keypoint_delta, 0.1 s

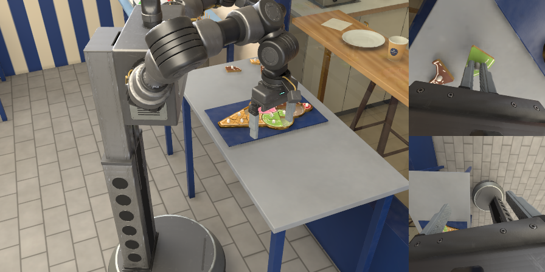R 156 660 907, 0 100 0, -81 0 -58, 110. L 298 1028 1845, 1 100 0, -60 1 -80, 13. Base. Camera 1945, -2 61 80, 100 3 0

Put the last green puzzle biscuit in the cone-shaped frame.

R500500500 L503490467508500499491501499 B500500500
